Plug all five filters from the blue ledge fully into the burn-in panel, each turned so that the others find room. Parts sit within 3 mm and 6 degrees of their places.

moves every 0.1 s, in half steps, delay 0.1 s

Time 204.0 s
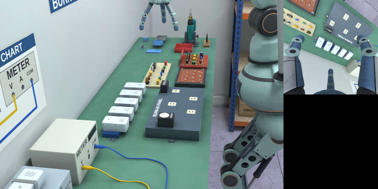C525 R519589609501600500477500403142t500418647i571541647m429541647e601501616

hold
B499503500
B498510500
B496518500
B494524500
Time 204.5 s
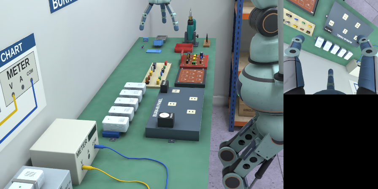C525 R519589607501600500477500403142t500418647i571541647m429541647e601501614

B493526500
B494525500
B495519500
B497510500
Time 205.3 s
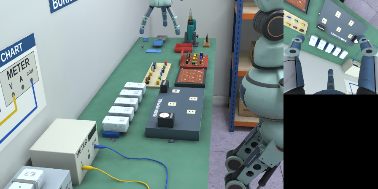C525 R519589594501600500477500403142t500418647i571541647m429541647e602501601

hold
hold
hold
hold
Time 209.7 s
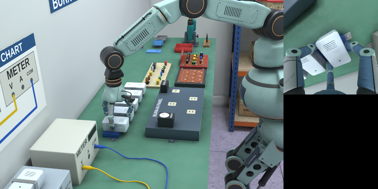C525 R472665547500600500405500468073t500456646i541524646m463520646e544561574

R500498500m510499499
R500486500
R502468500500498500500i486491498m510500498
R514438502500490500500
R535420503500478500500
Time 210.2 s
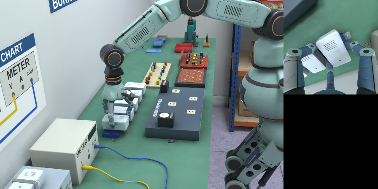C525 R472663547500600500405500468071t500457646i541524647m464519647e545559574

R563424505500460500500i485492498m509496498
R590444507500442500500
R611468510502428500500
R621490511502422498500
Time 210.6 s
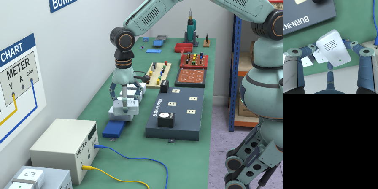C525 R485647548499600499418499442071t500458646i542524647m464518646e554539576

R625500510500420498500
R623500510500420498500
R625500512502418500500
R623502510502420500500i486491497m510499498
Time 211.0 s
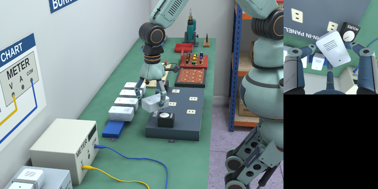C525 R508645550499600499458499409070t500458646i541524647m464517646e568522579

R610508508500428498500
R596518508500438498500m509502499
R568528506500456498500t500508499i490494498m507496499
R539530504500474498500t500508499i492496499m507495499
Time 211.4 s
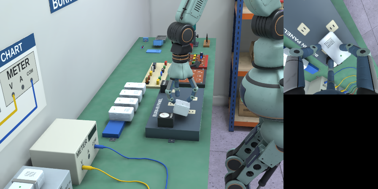C525 R536647552499600499520499402052t500464645i529516644m473517644e579514581

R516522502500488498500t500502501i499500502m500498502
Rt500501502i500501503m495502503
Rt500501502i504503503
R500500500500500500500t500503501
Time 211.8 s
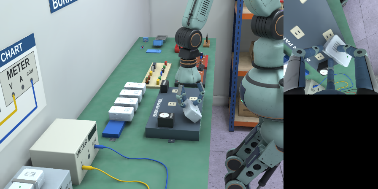C525 R541652553500600498532498405042t500469645i524514645m476514645e578514580

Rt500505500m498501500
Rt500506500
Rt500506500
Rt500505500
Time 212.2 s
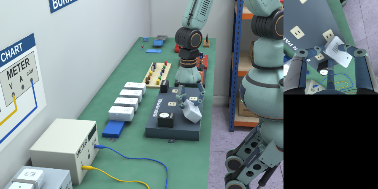C525 R541652553500600498532498405045t500473647i527516647m471516647e578514580

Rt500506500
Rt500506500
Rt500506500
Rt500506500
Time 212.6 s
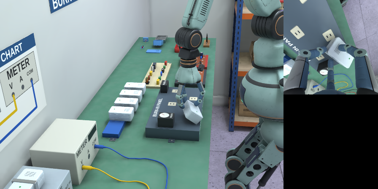C525 R541652553500600498532498405042t500479647i527516647m471517647e578514580

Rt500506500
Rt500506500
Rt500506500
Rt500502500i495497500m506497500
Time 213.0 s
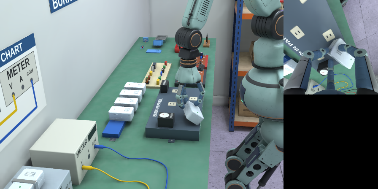C525 R541652553500600498532498405036t500487647i527516647m471517647e578514580

Rt500473499i504502500m498502500
R500498500t500457497i517509499m487508500
R500496500t500458497i524513499m480511500
R500494500t500478499i517510500
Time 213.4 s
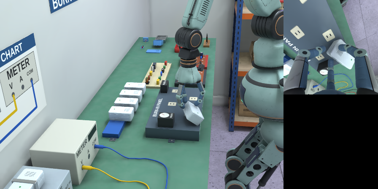C525 R541652553500600498532498405053t500467647i531518647m469518647e578514580

R500490500t500494501i508505500
R500486498500498500500i501501500
R499484494500496500500
R497486490500494500500
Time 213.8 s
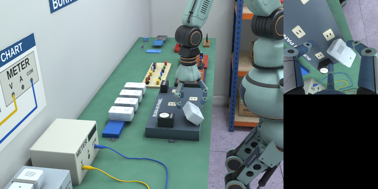C525 R541649553500600498533498406092t500446647i547527647m454526647e579513581

R496490486500492500500
R495492482502490500500
R493494481502488500500
R493498479500486500500
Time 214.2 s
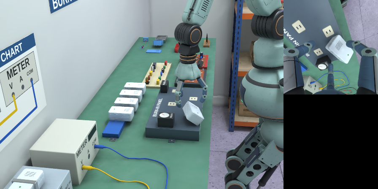C525 R540647550500600499538499408091t500446647i547527647m454526647e581513580

R495502479500486500500
R493502477500486502500
R493504477500488502500
R495508479500488500500
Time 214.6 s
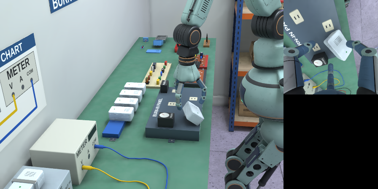C525 R539647545500600499548499412091t500446647i547527647m454526647e580514578

R493512483500490500500
R494514489500492500500
R497514492500494500500
R499512494
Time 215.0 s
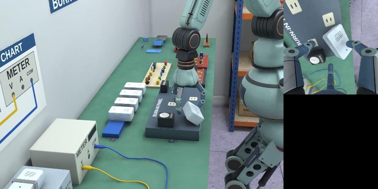C525 R538649541500600500554500416091t500446647i547527647m454526647e577516575

R493506497
R486500500
R482498501
R480500499
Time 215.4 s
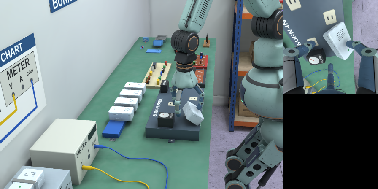C525 R536651540500600500555500417091t500446647i547527647m454526647e576518574

R480500499
R482498499
R486492498
R494484499
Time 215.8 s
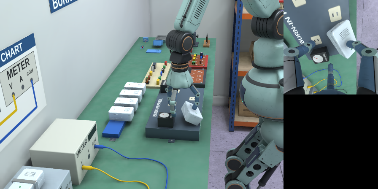C525 R532650540500600500555500417092t500446647i547528647m454526647e574519574

R500476500
R502474500
R502478500
R500484500
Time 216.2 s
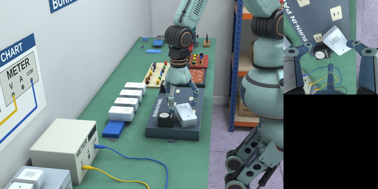C525 R531646540500600500555500417092t500446647i547527647m454526647e576517575

R498492500
hold
R500500500
hold
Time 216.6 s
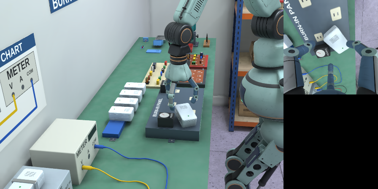C525 R531644540500600500555500417092t500446647i547527647m454526647e577516576

hold
R504500497504496501500
R507500495508492501500
R513506492514488502500
R516514487519484503500
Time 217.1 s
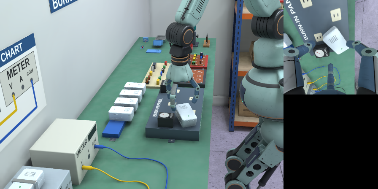C525 R532644540499600504559504419092t500446647i547527647m453526647e578516575

R516518487521482503500
R515520490521484503500
R511516492514490502500
R507510495508494501500
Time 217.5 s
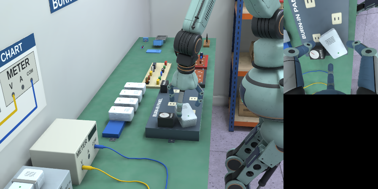C525 R535648538496598519568517428092t500446647i547527647m453526647e577519567

hold
R500502500
hold
hold
hold
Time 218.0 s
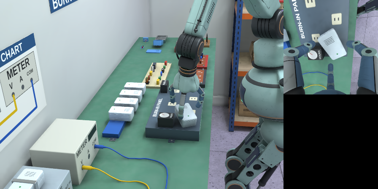C525 R536648537495598521569518430092t500446647i547527647m453526647e577520565

R496508501
R494518503500498500500
R495528505
R497530507t500505500i496497500m504498500
R499526506
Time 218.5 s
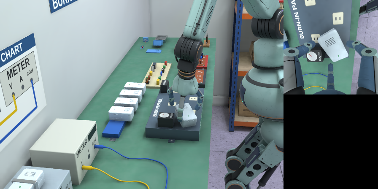C525 R535652538495598521570518431092t500446647i547527647m453526647e575522564

R499520506i496497500m504498500
R498510502t500505500i496498500m504498500
R500504500t500505500i496498500m504498500
Rt500505500i496498500m504498500
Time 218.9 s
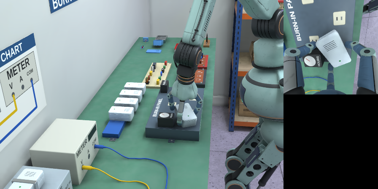C525 R534656539495598521570518430082t500451647i543524647m457524647e573525563

Rt500499500i500500499m505498500
Rt500503499i496498499m504498499
Rt500506499i491495499m508496499
Rt500510498i487493498m511494497
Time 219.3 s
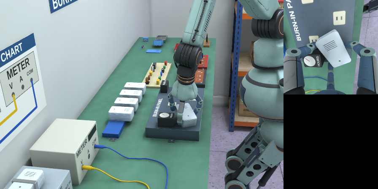C525 R535657539495598521570518431077t500454647i542524646m460522647e573525563

Ri487493498m511495498
Rt500509499i485491498m512495498
Rm510498499
R500498500i486491498m510499499
R500488500m509500499
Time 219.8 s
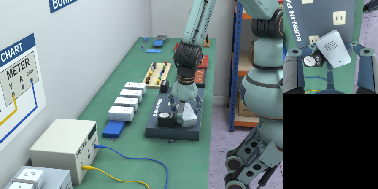C525 R535657539495598521570518431070t500458646i541524646m464518646e573525563

R500474502i486490498
R503462504498504500500
R505458509496510501500m510500499
R512468527490522501500
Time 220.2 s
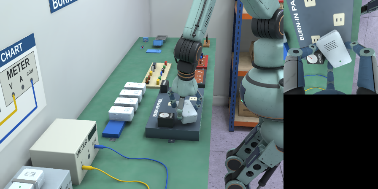C525 R535652539495598520569518430070t500459646i542524647m465519646e575522565

R518488542482534501500
R522502553476544500500i485491498m508496498
R522510553476546500500
R518518540484534498500
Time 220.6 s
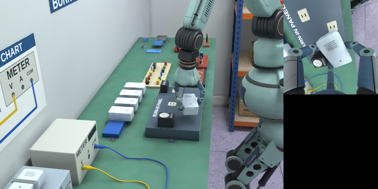C525 R539648547498600509550509414070t500459646i542524647m465519646e579515575

R511522523492520497500
R505518509496510499500m509499498
R501510504
R500504500
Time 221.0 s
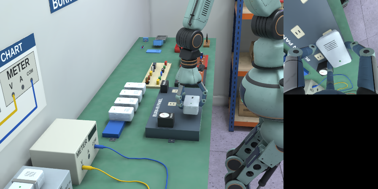C525 R541652553499600500533500406069t500459646i542524647m465517646e578515579

hold
hold
R500500500m509501499
hold
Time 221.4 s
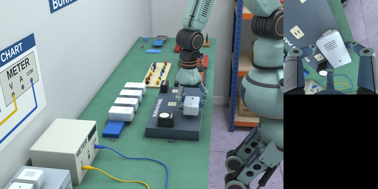C525 R541653553499600500533500406069t500459646i542524647m465517646e577515579

hold
R496504501502500498500
R494508503501498494500
R494510501
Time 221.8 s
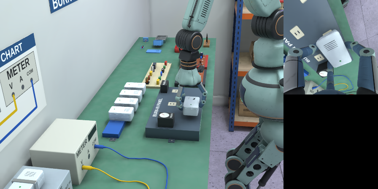C525 R541653553500600500533500406069t500460646i542524647m465518646e577515579

R498510500
R500510500
R502510500
R500508500
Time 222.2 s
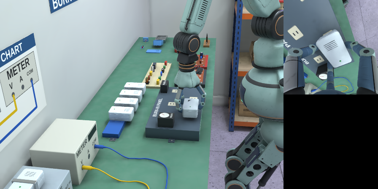C525 R541656553502600500534500406069t500460646i542524647m466518646e575517578

R500510500i486490497m510500498
hold
hold
hold
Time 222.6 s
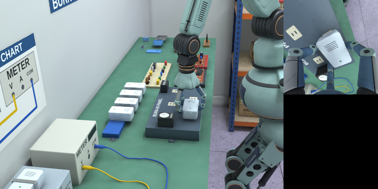C525 R541657553502600500534500406068t500461646i542525646m466518646e574518578

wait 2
R500502502t500502499i493495499m505500499
R500500502t500501500i499500500m500500501
Rt500498500i502501500m498501500
R500496502t500495500i503502500m496502500
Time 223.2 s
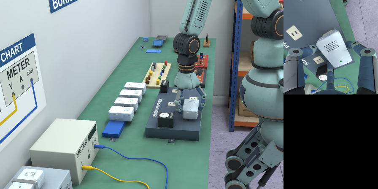C525 R540657553502600500534500406070t500461646i543526646m465518646e574518578

R502484500t500486500i509504500m489507500
R502472500498500500500t500485500i510504500m489508500
R511464492494502501500t500490500i505502500
R522464485492502501500t500497500i498499500m497504500
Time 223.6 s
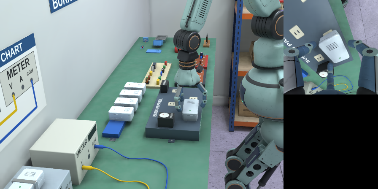C525 R541652553502600499534499406093t500447646i552530647m455524646e576516579

R532478473494502501500i494497500
R538496468496502499500
R530516473498502498500
R518528483
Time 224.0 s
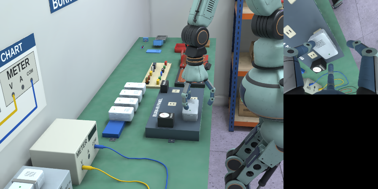C525 R548649547501600495532495405092t500446646i547527647m454527646e582512580

R507532493t500500501
R502534498t500502501
R502532498
R502528498t500506501
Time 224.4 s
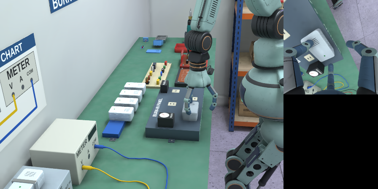C525 R549653546501600497532497405095t500441646i547527647m454527646e580514576

Rt500507502
Rt500508502
Rt500508502
Rt500509502
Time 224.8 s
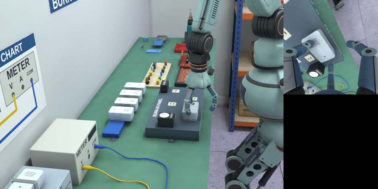C525 R549654546499600500533500405094t500443646i546527647m454527646e580515575

hold
Rt500509502
R501522494t500509502
R501512494t500510502
R497498494487506494500
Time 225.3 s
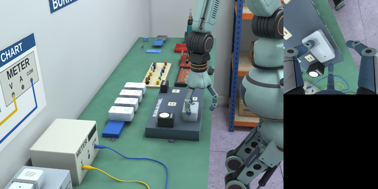C525 R549653546499600501533501406093t500444647i546527647m454527646e580515575

R484480500489514496500t500511501
R465466509492522497500
R436472519495538497500t500496499
R409486527499554496500t500493498
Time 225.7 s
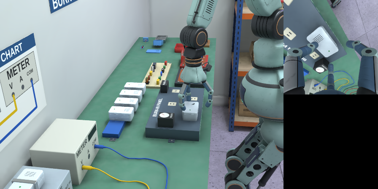C525 R544648547501600496519496402086t500454648i546527647m454527646e581513579

R391498532502564498500
R386500533502570500500t500496499
R384500535504572499500
R386500535504570499500
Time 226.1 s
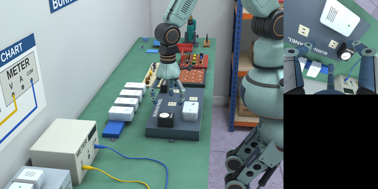C525 R520647554501600497470497405091t500447646i546527647m454527646e572518582

R382502535502572500500
R382506535502572502500
R386516535502570502500
R395526529502566502500
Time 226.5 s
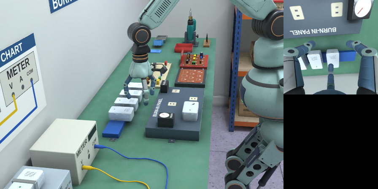C525 R495648562501600498425500434091t500446646i546527647m454527646e560529584

R413534525502554502500
R434536520502540502500
R463528509500524502500
R484516504500510502500
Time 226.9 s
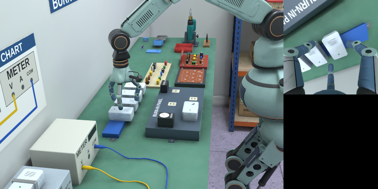C525 R477655567501600500406501466091t500446646i546527647m454527646e549544585

R496506501
hold
hold
hold
hold
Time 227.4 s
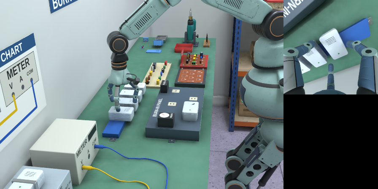C525 R476657568500600500405500468091t500446646i546527647m454527646e547547585

R500512498
R497524496t500505500i496497500m504497500
R497530496
R498532498t500505500i496497500m504497500
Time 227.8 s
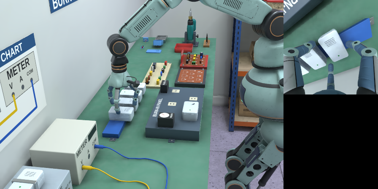C525 R476660567500600500405500468087t500448646i545526647m455526646e547549585

R500526500t500505500i496498500m504497500
R500516502t500505500i496498500m504498500
R500510500t500505500i496498500m505498500
R500504500t500500501i499500500m501500500
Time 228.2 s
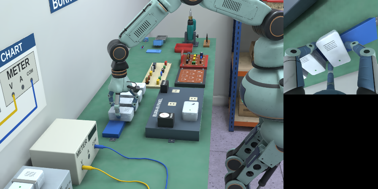C525 R476665567500600500405500468078t500454646i542524647m459523646e545552584

Rt500503500i494497500m505498500
Rt500506499i490494499m509496499
Rt500509498i486492498m512494498
hold
Rt500510498i485491497m511496498
